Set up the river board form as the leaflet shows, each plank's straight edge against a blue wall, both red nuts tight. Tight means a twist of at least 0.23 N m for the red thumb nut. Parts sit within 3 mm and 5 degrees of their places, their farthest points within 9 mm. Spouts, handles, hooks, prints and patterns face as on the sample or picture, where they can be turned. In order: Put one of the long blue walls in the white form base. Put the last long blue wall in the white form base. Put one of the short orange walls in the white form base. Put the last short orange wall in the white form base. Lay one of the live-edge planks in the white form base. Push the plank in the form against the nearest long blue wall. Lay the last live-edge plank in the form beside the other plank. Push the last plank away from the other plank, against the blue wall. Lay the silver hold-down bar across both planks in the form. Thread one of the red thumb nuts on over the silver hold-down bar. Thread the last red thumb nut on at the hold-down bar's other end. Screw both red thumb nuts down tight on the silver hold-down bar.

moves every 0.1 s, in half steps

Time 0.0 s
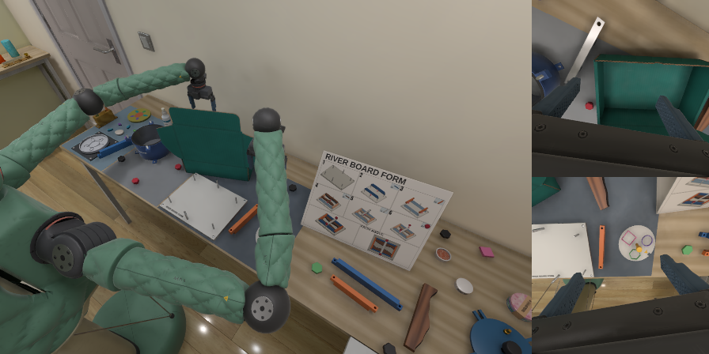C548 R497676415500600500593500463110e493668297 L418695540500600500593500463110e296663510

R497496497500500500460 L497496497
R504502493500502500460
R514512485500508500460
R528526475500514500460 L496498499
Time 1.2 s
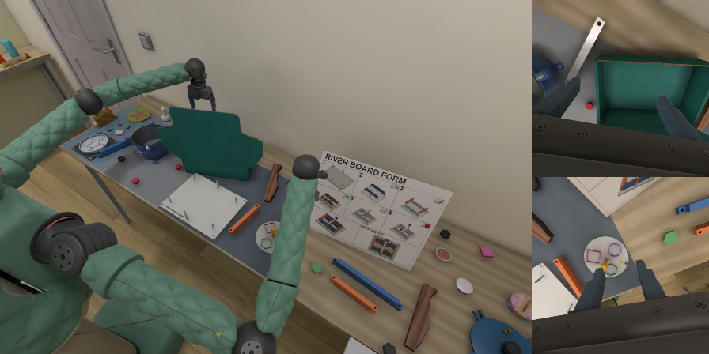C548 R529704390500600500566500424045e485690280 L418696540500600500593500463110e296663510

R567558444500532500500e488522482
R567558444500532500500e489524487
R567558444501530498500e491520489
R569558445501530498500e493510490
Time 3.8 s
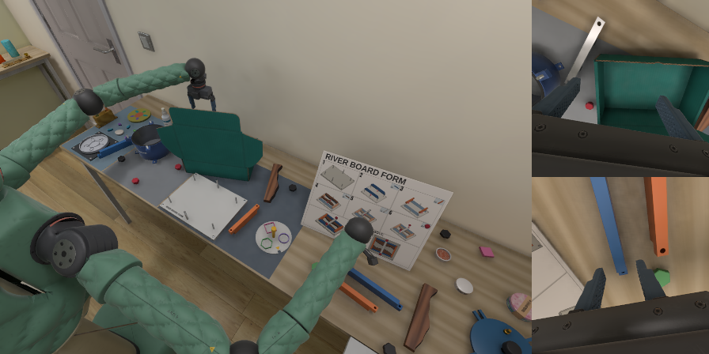C548 R570741359500600500435500424045e479697270 L418696540500600500593500463110e296663510

hold
hold
R501496498 L494496498500500500460
R514500487 L482496499500502500460
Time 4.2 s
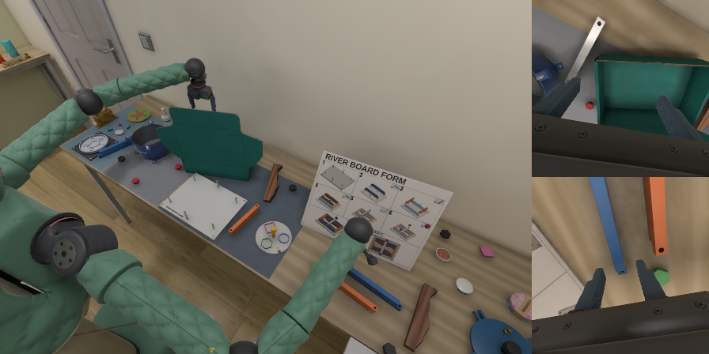C548 R570741359500600500435500424045e479697270 L418696540500600500593500463106e296663510

R525508478501502498500 L466498501500504500460
R530528475 L444498501501504498461
R524542480500500500500 L427498501501506498500
R514542487 L409498506500508500500
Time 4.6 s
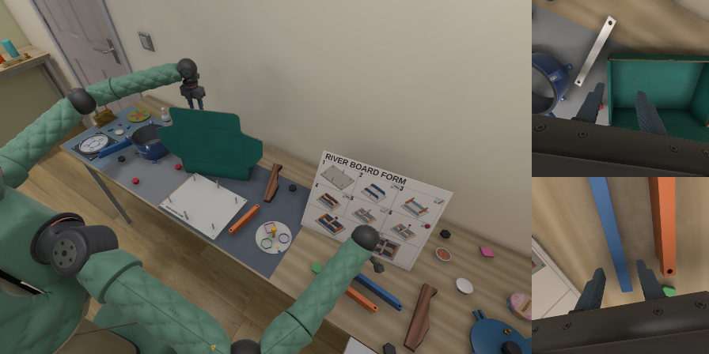C548 R576748354500600500434500425045e480695271 L407696541500600501592500460045e284664514

R502532494500500500460 L401498504500508500500
R497520497500500500460 L395498504500510500500
R496506499501500498460 L395498504498510501500
L397498505498510501500
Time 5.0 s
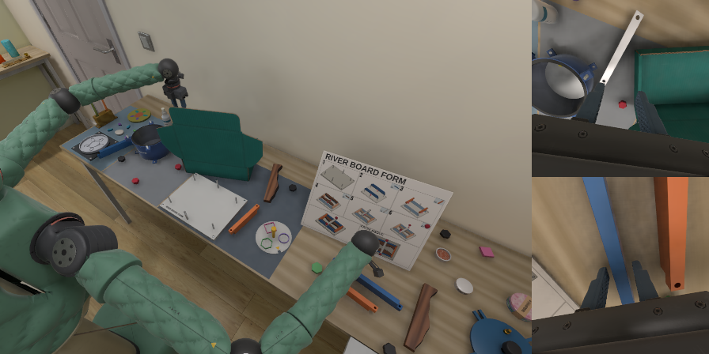C548 R577753354500600500434500425024e480695270 L385696542500600500589500453045e263666518

R498498499500500500476 L397498505500510500500e414490503
Re512494518 L395498504500510500500e409476500
L393498504500508500500e412488496
L397500505498508499500e419508494
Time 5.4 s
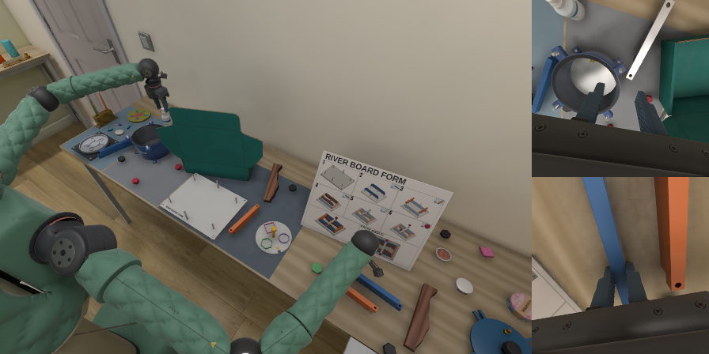C548 R577753354500600500434500425017e480695271 L366696543500600501585500448045e240663517

L401500506498510501500e424512491
L408500503499508502500e434508490
L420498503500506500500
L439498502500506500500
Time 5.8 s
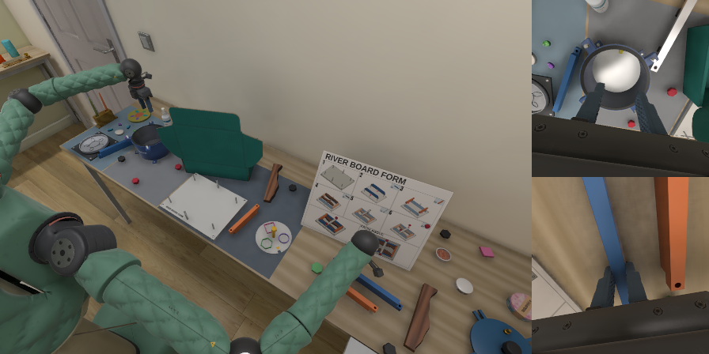C548 R577753354500600500434500425017e480695271 L343697544501600501582500442045e221665515

L458498501
L477498500499502502500
hold
hold
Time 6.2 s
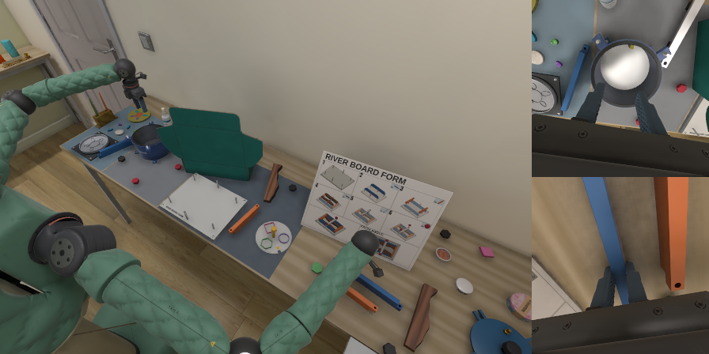C548 R577753354500600500434500425017e480695271 L338697545500600500580500440045e217665514

hold
hold
L496496499
L494494498
hold
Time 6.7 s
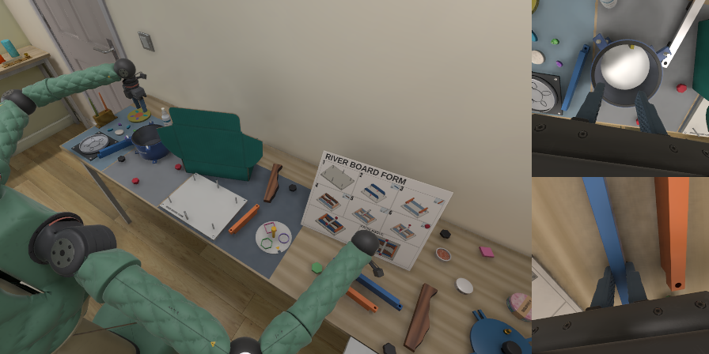C548 R577753354500600500434500425017e480695271 L337697545500600500580500440045e217665513

hold
hold
R496480499 L483504493501502498491
R496460499 L468512489
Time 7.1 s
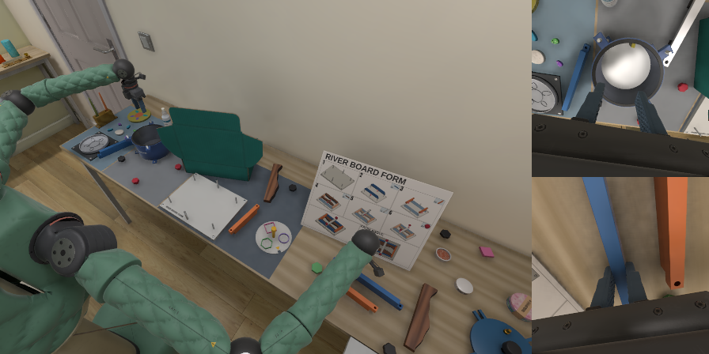C548 R577752354500600500434500425017e480695271 L336697544500600500580500440045e215666513

R489434503500506500500e507490510 L446522485500504500500
R478418511500512500500e509494513 L433528481500508500500
R464412523500522500500e509492513 L417538477500508500500
R454418533498532499500e509490513 L409542475498508499500
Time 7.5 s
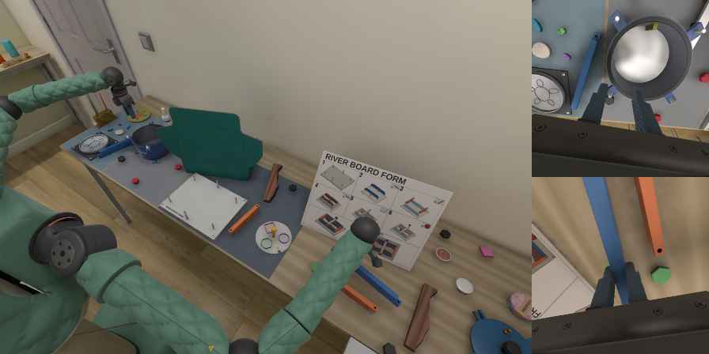C548 R573737357500600501427500432017e480695271 L323704540500600501577500436036e201670508

R449430536498536499500 L407544474498510499500
R446444537500536500500 L409544475500510500500
R446460537500538500500 L408548472500510500500
R446476537500538500500 L410548473500510500500
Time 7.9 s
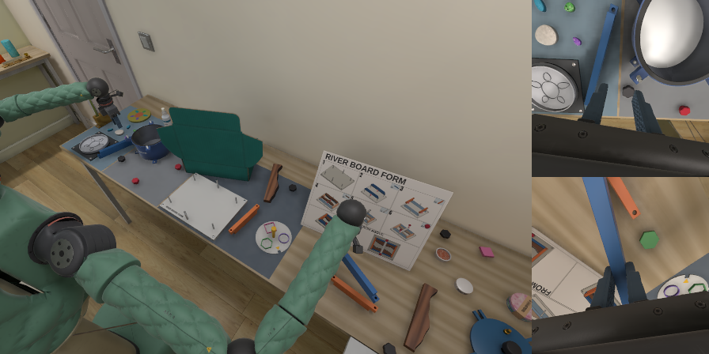C548 R562725364500600500411500455017e480695271 L303714535501600500572500431036e182675499

R446486537500538500500 L411556475499508502500e431516456
R446494537500538500500e505484505 L417562477500508500500e435514457
R446498537500538500500 L419566478500508500500
R444494538500538500500 L421562478500508500500
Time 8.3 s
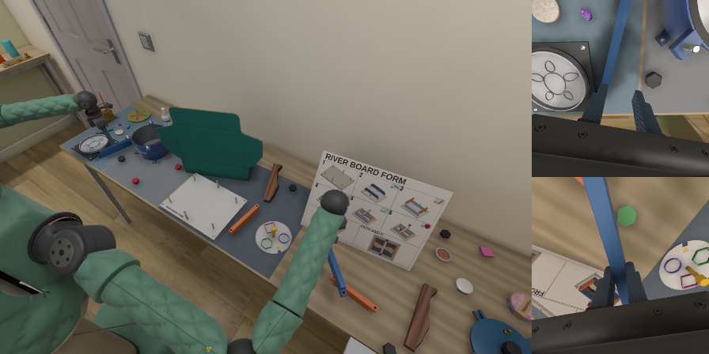C548 R549723374500600500401500487017e480693270 L283730529500600501567500426036e165678487

R445500534500538500500 L429562480500508500500
R446496537500538500500e509494513 L438552483500506500500
R446496537500538500500e510494515 L454540487500504500500
R446496537499538502500e510492515 L469526491
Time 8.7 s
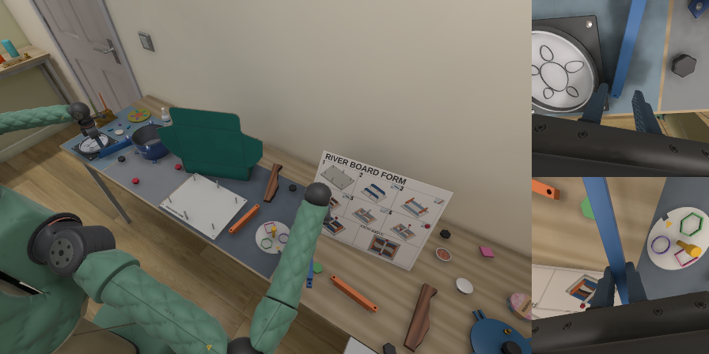C548 R537724382501600500401501516017e481693271 L271740526500600501564500423036e155681477

R447496535499536502500e512488518 L485512496500502500500
R446494537500538500500e512486518
R447496535500538500500e512486518
R444494536500538500500e513484520
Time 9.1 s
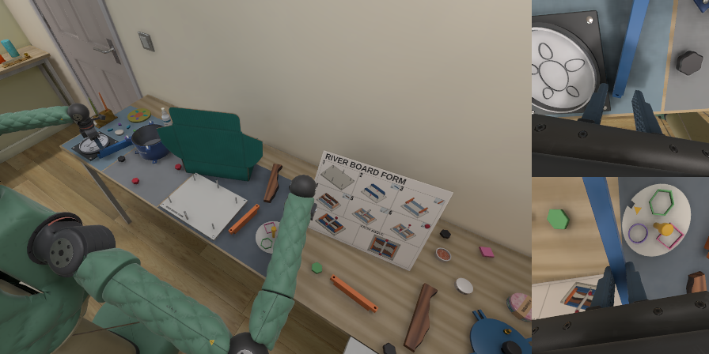C548 R526724391500600500410500544017e482691273 L270742526500600501563500423036e153681476

R444494536500538500500e514484523
R445494534500538500500
R447496535499536502500
R446496537499536502500
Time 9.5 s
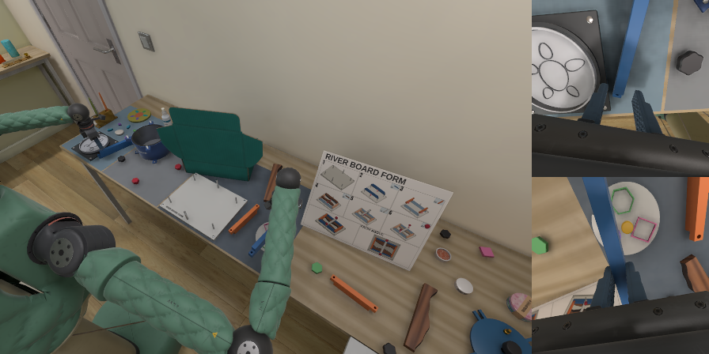C548 R516724398500600500424500565017e484688277 L270742526500600501563500423036e153681476

R444496536500538500500
R445494534500538500500
R447494535500538500500 L497498497
R447496535500538500500
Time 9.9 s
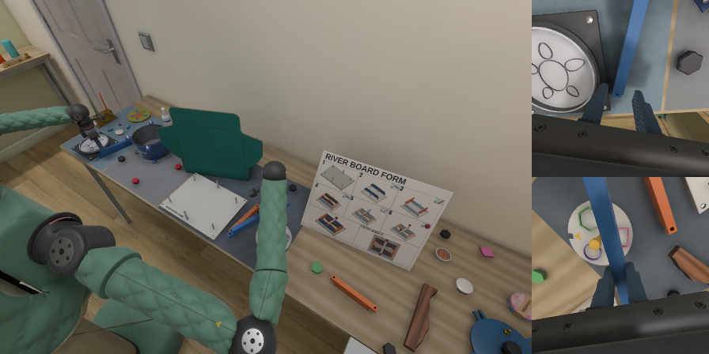C548 R503724407501600500450500587017e487684281 L270742526500600501563500423036e153681476

R444496536499538502500
R444494536499538502500
R444494536500538500500
R447496535500538500500
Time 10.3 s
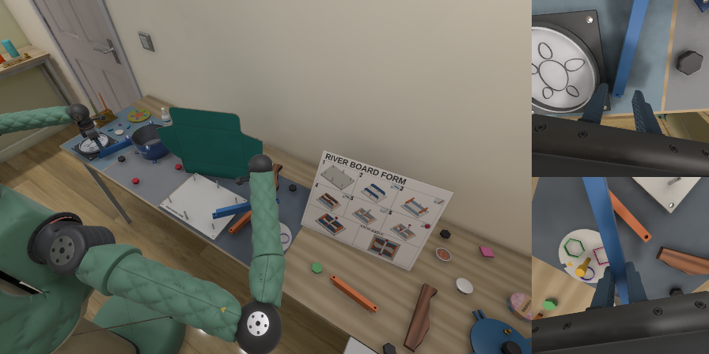C548 R491724415501600500477500597017e490679288 L270742526500600500563500423036e153681476

R447496535501538502500
R444494536501538502500
R444494536500538500500
R444494536500536500500
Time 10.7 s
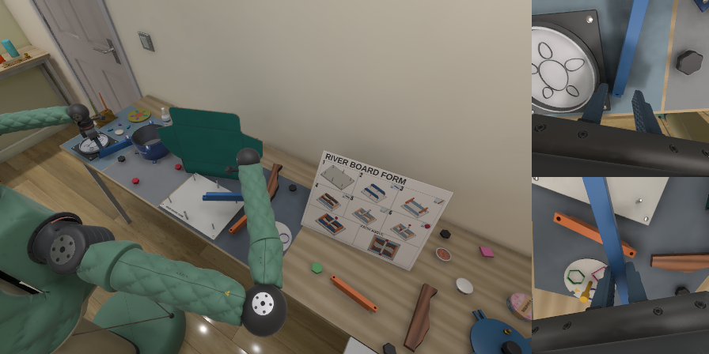C548 R480724424501600500506500600017e493673297 L270742526500600501563500423036e153681476

R447496535500536500500e514464556
R445496534500538500500e513458558
R444494536501538502500
R447496535501538502500
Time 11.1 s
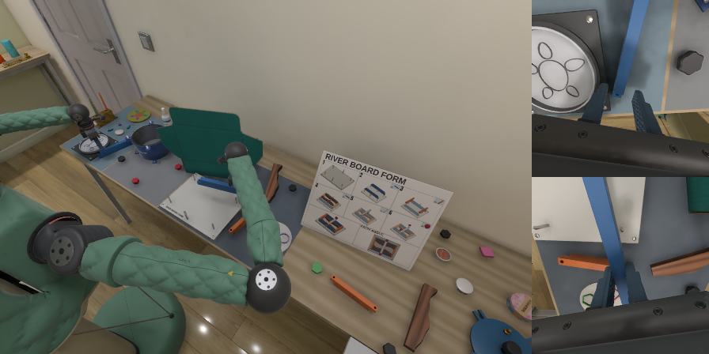C548 R468724432500600500535500594017e496666307 L270742526500600500563500423036e153681476

R452504532500534500500
R457508528500530500500
R466514519501524502500
R477514514501516502500
